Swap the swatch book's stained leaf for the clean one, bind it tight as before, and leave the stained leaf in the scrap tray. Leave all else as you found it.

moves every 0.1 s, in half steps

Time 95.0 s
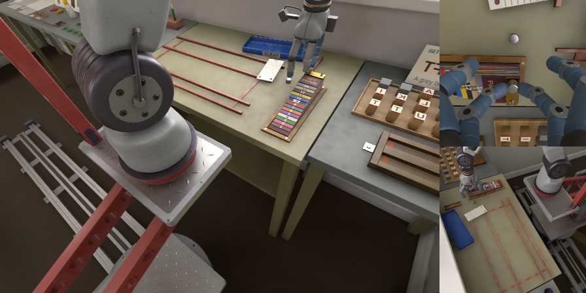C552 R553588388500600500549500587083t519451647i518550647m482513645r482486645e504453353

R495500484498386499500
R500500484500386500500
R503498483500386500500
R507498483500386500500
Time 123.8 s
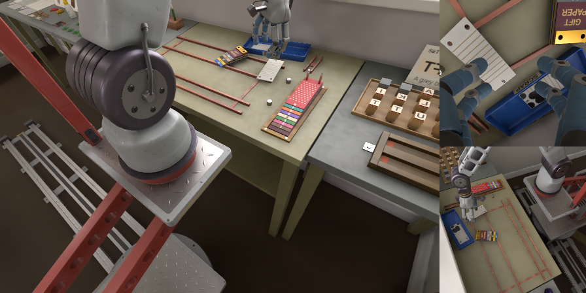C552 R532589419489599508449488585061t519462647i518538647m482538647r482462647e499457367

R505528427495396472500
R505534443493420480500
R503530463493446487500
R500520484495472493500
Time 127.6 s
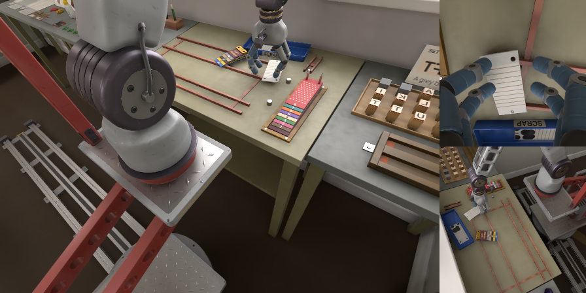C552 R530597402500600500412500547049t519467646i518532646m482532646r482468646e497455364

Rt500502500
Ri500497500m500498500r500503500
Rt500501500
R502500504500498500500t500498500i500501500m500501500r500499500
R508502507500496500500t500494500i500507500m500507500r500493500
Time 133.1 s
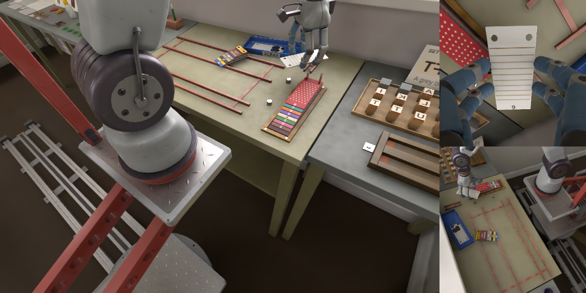C552 R554585394501600500479500598052t519466647i518534647m482534646r482466647e503453353

R522492441500608500500
R514494443500608500500
R507494447500608500500
R500496452500608500500
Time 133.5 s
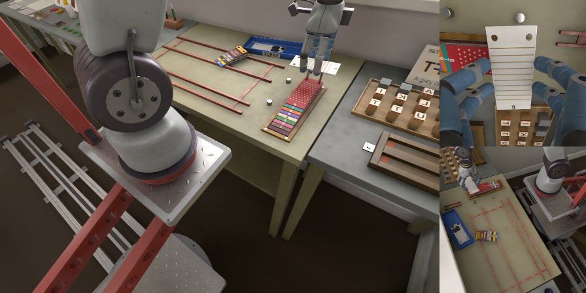C552 R558583381501600500562500579052t519466647i518534647m482534646r482466647e503451347

R494498458501608498500
R488500468501608498500
R485502473502608501500
R482506483502608501500
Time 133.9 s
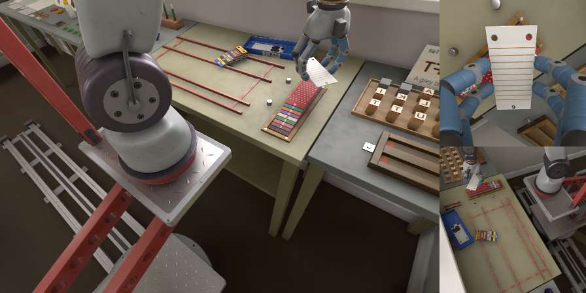C552 R557583374501600500597499522052t519466647i518534647m482534646r482466647e501449344

R483508490503606499500
R487512499501592498500
R492514502500576500500
R494516503502548501500
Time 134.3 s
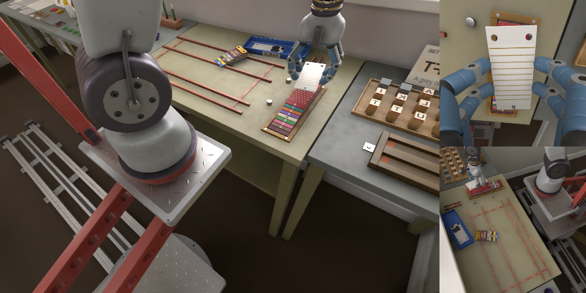C552 R554585372502600500589498454052t519466647i518534647m482534646r482466647e501449344

R496514502502524501500
R499510502500510500500
R500506500
R500502500
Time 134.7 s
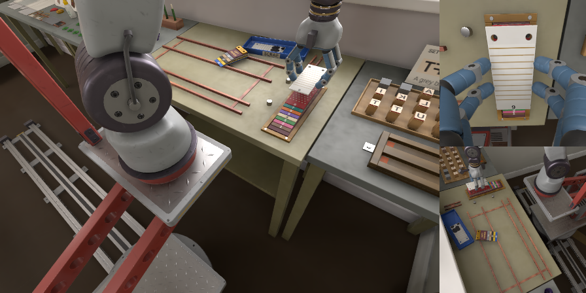C552 R553587373501600500579499439052t519466647i518534647m482534646r482466647e502450345

R500502500
hold
hold
R500502500
R500504500499500502500
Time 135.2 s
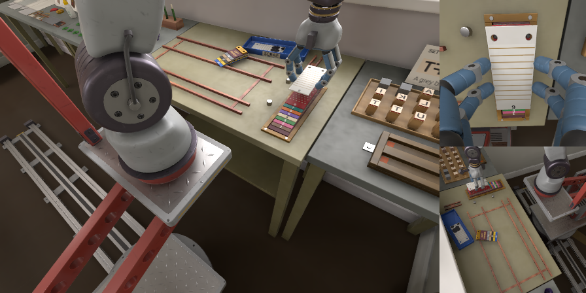C552 R553588373501600500579499439052t519466647i518534647m482534646r482466647e502450345

R501508498
R501510498501500503500
R500510500
hold
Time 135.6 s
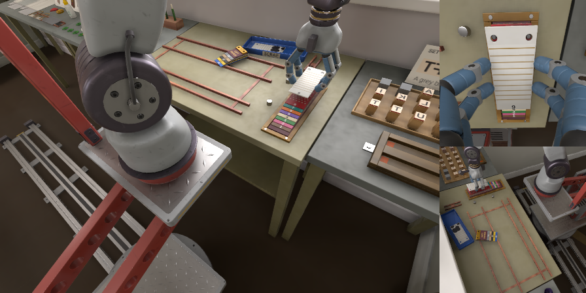C552 R553590373500600500579500439052t519466647i518534647m482534646r482466647e504451345

R500504500
R500502500
hold
hold
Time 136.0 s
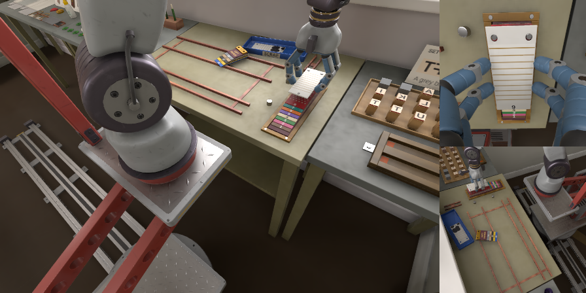C552 R553590373500600500579500439052t519466647i518534647m482534646r482466647e505451346

R500504500
R500510500
R500516500
R500520500
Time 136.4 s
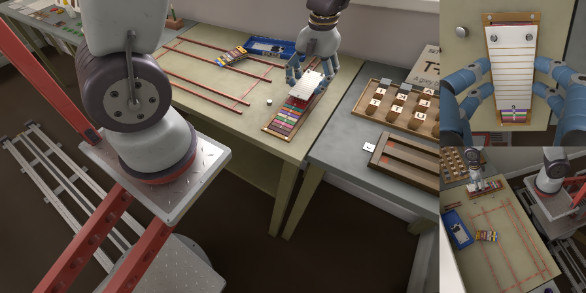C552 R553592373500600500579500439052t519466647i518534647m482534646r482466647e506452346

R500522500
R500520500
R500518500
R500514500
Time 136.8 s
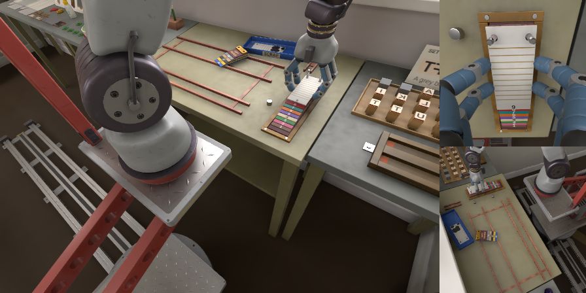C552 R553596373500600500579500439052t519466647i518534647m482534646r482466647e509454348

hold
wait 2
Rt500501500i500499500m500499500r500501500
Rt500499500i500499500m500500501r500501500
Ri500501500m500501500r500499500
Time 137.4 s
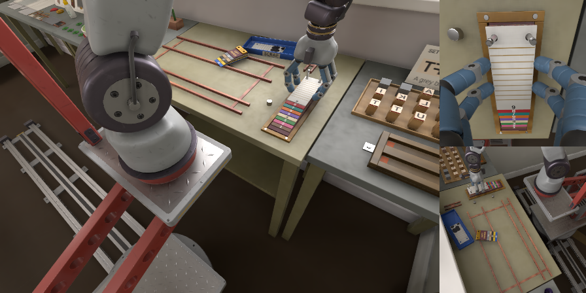C552 R553597373500600500579500439053t519466647i518534647m482534647r482466647e509455348

Rt500499500
Rt500499500i500502500m500501500r500498500
Rt500498500i500502500m500502500r500498500
Rt500495500i500505500m500505500r500495500
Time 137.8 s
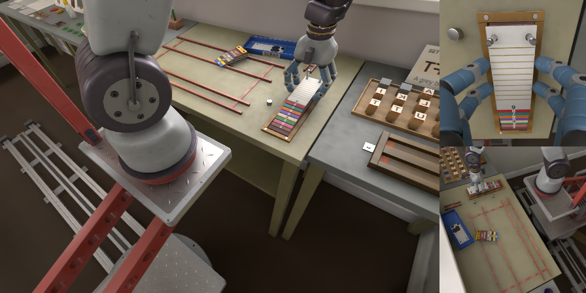C552 R553597373500600500579500439056t519464647i518536647m482535647r482464647e509455348

hold
hold
hold
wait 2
R500494500
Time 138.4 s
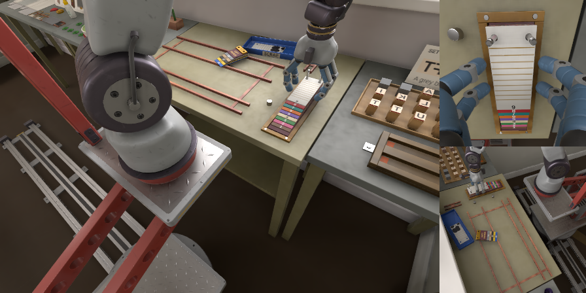C552 R553597373500600500579500439064t519460647i518540647m482539646r482460647e509455348

R500486500
R500474500
R500464500
R499460502
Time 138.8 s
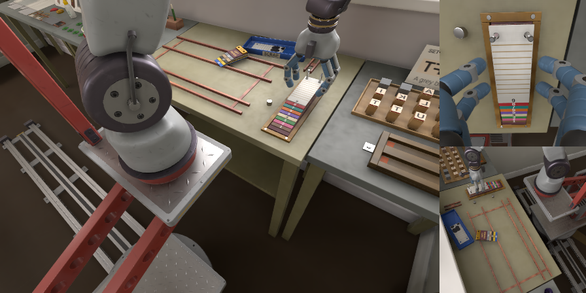C552 R553592373500600500579500439064t519460647i518540647m482539646r482460647e506452346

R495460509
R482466529500506500500
R464470551500510500500
R451480571499514502500
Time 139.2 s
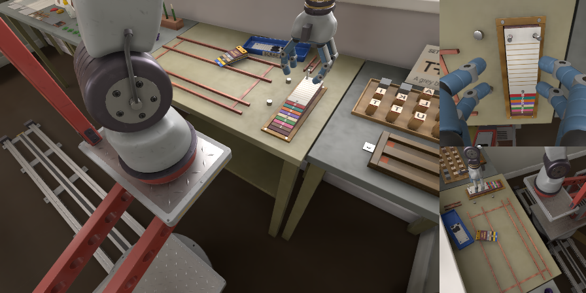C552 R551585377500600500578500437064t519460647i518540647m482540646r482460647e499449346

R443486585499516502500
R440494590500518500500
R437498591500520500500
R437502591502520501500
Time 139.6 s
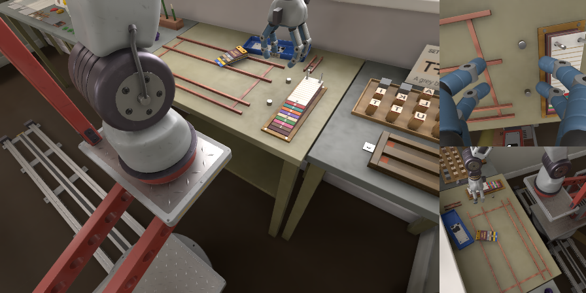C552 R537583396500600499568499427064t519460647i518540647m482540646r482460647e493449354

R437504591502518501500
R438506589502518501500
R438510589502518501500
R438512589502518501500
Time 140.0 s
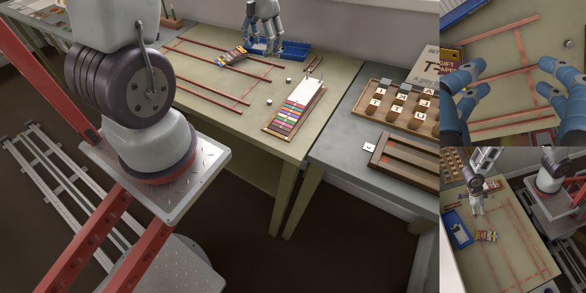C552 R526584412500600499559500420064t519460647i518540647m482540646r482460647e488451363

R438518589499518502500
R440528586499518502500
R446536580502516501500
R459536560502512501500
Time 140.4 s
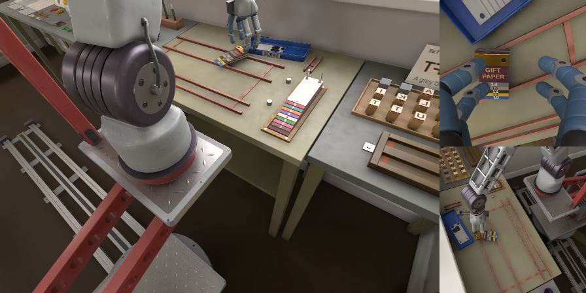C552 R512589432500600499547499412064t519460647i518540647m482540646r482460647e485457376

R474534538502508501500
R487520518
hold
hold
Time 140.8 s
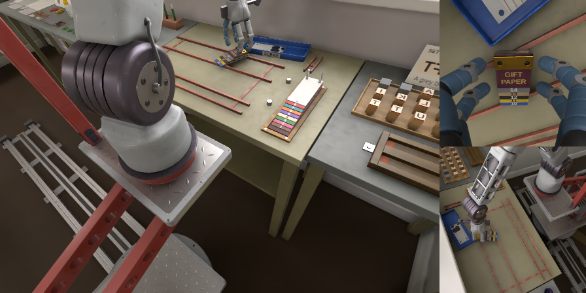C552 R508594438499600499544500410064t519460647i518540647m482540646r482460647e485460381

hold
R501512498500502500500
R501526498
R503536499
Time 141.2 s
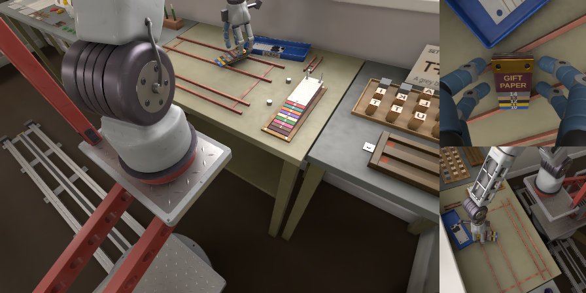C552 R508597438499600499543500410064t519460647i518540647m482540646r482460647e485462382

R501536498501502498500
R500528500
R500518500500500500500
R502508501
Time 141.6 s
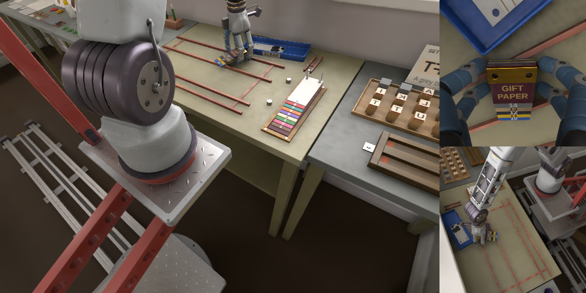C552 R509602438500600500543500410064t519460647i518540647m482540646r482460647e487465385

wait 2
Rt500502500i500498500m500498500r500502500
Rt500505500i500495500m500495500r500505500
Rt500505500
Rt500505500i500495500m500495500r500505500
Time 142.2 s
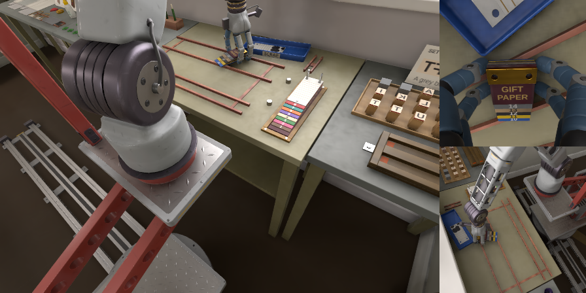C552 R509602438500600500543500410055t519465647i518536647m482535647r482464647e487465385

Rt500505500i500495500m500495500r500505500
Rt500501500i500499500m500499500r500501500
Rt500502499i500496499m500497499r500503499
hold
hold
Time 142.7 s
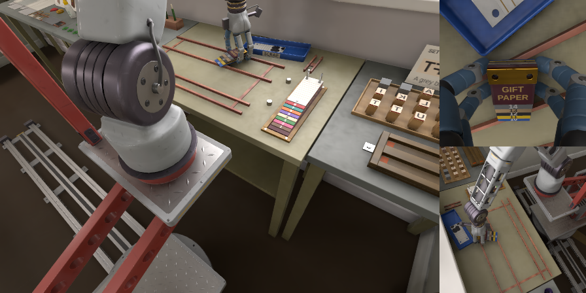C552 R509602438500600500543500410052t519466646i518534647m482534646r482466646e487465385

R500496500t500502500
R500490500i500497500m500498500
R500486500
R500488500
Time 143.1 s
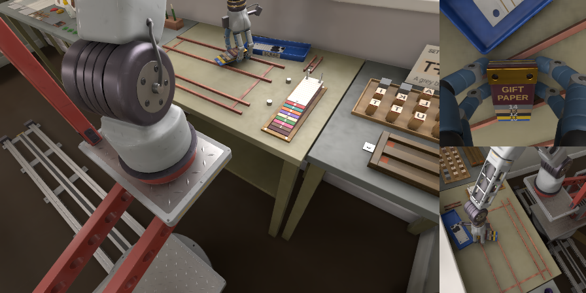C552 R509601438500600500543500410052t519466647i518534647m482534646r482466646e486464385

hold
R500498500
hold
hold
R501492498
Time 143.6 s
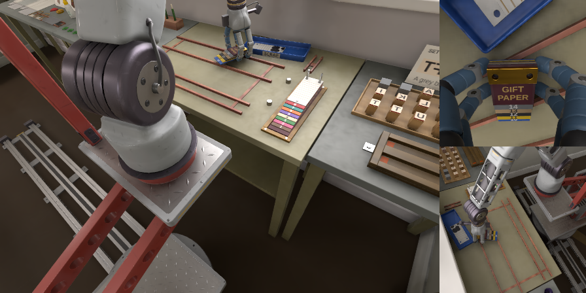C552 R509600438500600500543500410052t519466647i518534647m482534646r482466646e486463384

R503484495
R509472489500498500500
R516464479500494500500
R527458465500492500500
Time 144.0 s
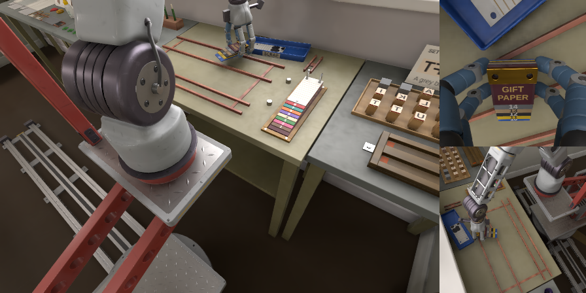C552 R510596436500600500544500410052t519466647i518534647m482534646r482466646e486460380

R536458452500490500500
R546462443500488500500
R552468437500486500500
R554476432498484499500
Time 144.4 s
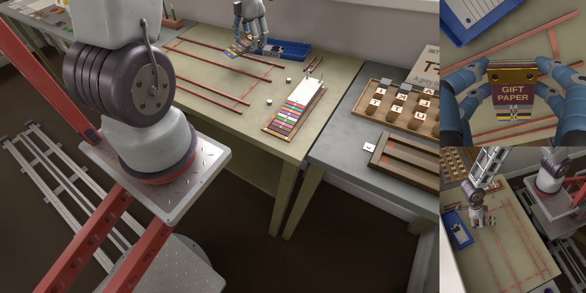C552 R519587424499600500552501415052t519466647i518534647m482534646r482466646e488454370

R554480429498484499500
R555484430498484499500
R555488430500484500500
R555492430500484500500
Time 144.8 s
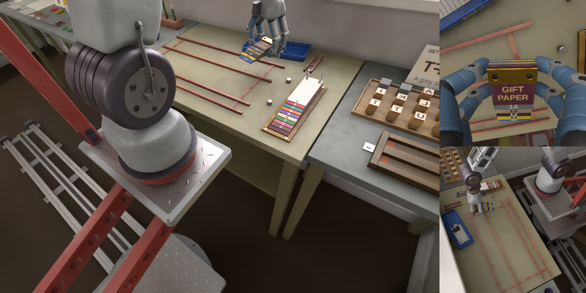C552 R531583409499600500562500421052t519466647i518534647m482534646r482466646e491451360

R556494429499484497500
R556496429499484497500
R555498430498484499500
R555500430498486499500
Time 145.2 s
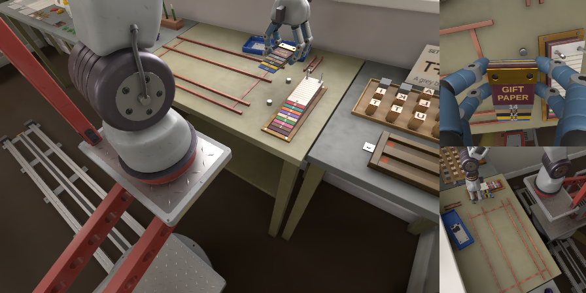C552 R542583395500600500570500429052t519466647i518534647m482534646r482466646e496450353

R555504430500484500500
R555508432500484500500
R549514438498486499500
R535514455498490499500
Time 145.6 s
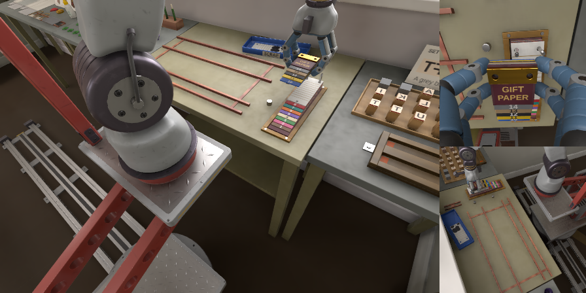C552 R553584381500600500578500437052t519466647i518534647m482534646r482466646e502451348

R523512472
R511504488501498498500
hold
R500500500
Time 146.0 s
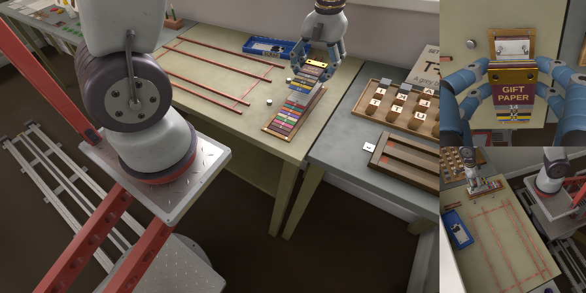C552 R556586377500600501579500439052t519466647i518534647m482534646r482466646e504451346

R500502500498500499500
R500500500
hold
hold
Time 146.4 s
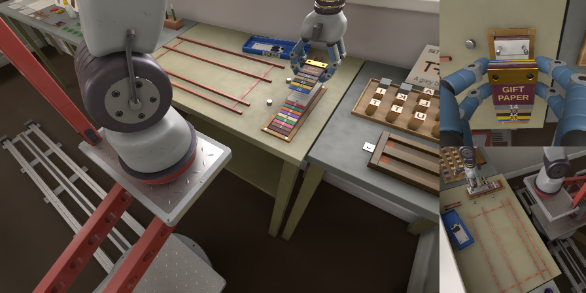C552 R557586377501600500579499439052t519466647i518534647m482534646r482466646e504451347

R502500504
R505502507
R507504511501500503500
R511504513
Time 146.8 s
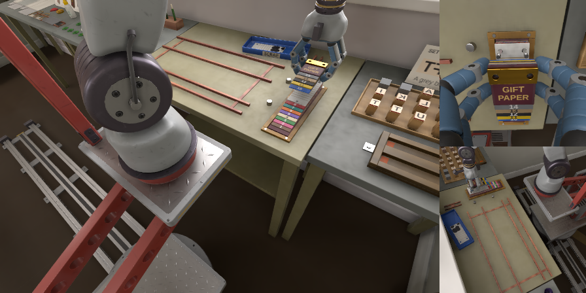C552 R557586378501600500579499439052t519466647i518534647m482534646r482466646e505452347

R509504512
R505506507
R502508504
R501510503
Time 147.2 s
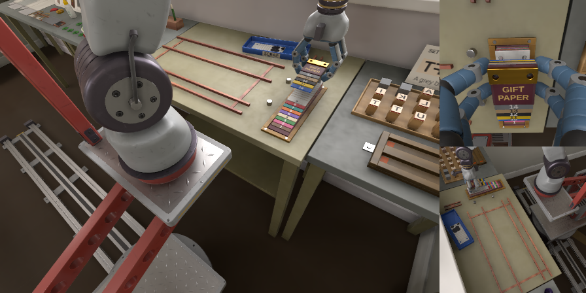C552 R559587380500600500579500439052t519466647i518534647m482534646r482466646e507453349

R499510502
R500510500
R500508500
R500506500
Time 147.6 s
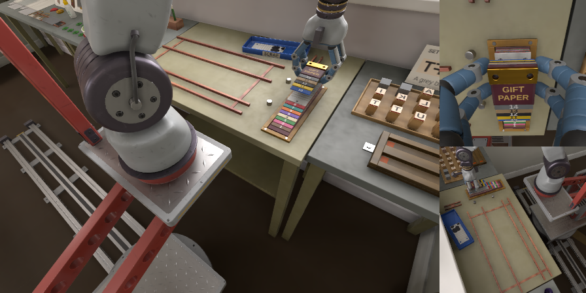C552 R559589380500600500579500439052t519466647i518534647m482534646r482466646e508454350

hold
hold
hold
R500502500
R500506500
